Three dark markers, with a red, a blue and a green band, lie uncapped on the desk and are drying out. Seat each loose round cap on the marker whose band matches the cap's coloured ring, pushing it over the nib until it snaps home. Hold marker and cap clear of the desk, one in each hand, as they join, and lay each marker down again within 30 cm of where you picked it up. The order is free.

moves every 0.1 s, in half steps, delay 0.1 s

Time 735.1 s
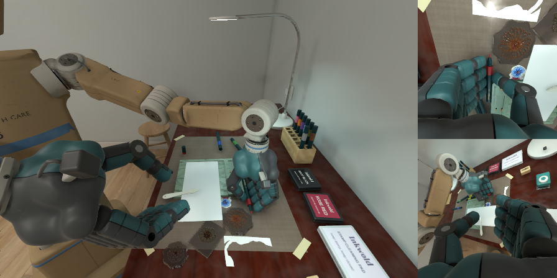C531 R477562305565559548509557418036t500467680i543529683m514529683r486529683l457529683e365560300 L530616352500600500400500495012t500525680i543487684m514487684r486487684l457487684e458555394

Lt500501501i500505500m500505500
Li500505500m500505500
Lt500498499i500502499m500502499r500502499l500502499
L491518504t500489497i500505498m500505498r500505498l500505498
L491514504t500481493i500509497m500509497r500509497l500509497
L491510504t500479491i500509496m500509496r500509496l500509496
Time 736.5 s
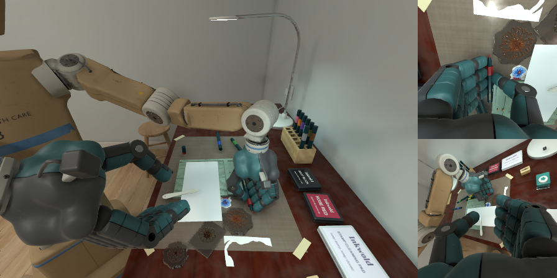C531 R478562305565559548509557418036t500467680i543529683m514529683r486529683l457529683e365560300 L530617352500600500400500495008t500523679i543489683m514489683r486489683l457489683e458557395

L491478504
L490468502
L490460502
L492460502
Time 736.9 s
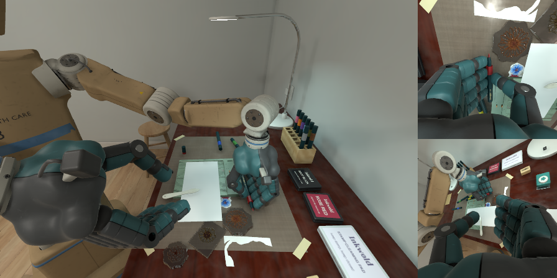C531 R478562305565559548509557418036t500467680i543529683m514529683r486529683l457529683e365560300 L530611352500600500400500494006t500521678i543490683m514489683r486490683l457490683e459556395

L493472504
L493486504
Lt500484494i500508497r500509497l500509497
hold
hold
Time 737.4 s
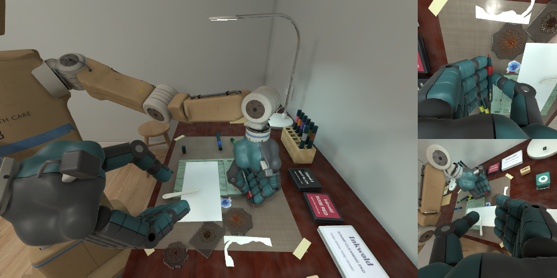C531 R478562305565559548509557418036t500467680i543529683m514529683r486529683l457529683e365560300 L530608352500600500400500494005t500521678i543490683m514490683r486490683l457490683e459554395

hold
hold
L491496504
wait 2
L492494502
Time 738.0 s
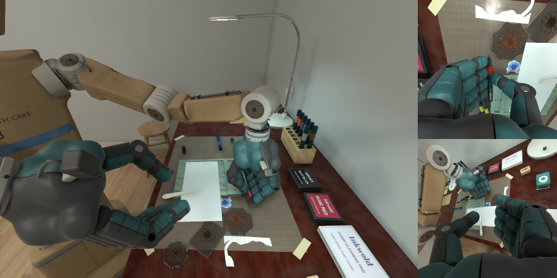C531 R478562305565559548509557418036t500467680i543529683m514529683r486529683l457529683e365560300 L530608352500600500400500494005t500521678i543490683m514490683r486490683l457490683e459555396

hold
L492494502500498500500
L493486495494494499500
L495472485485490497500
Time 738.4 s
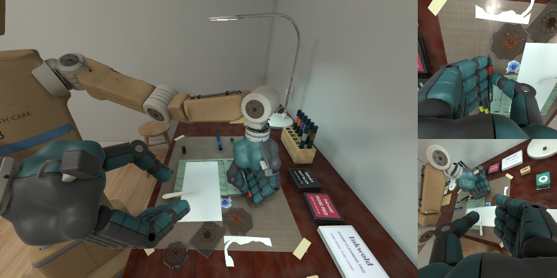C531 R478562305565559548509557418036t500467680i543529683m514529683r486529683l457529683e365560300 L530608352500600499400500493005t500521678i543490683m514490683r486490683l457490683e459555396

L495452473476482494500
L492432459466474494500
L484416448456468496500
L476408441451464499500
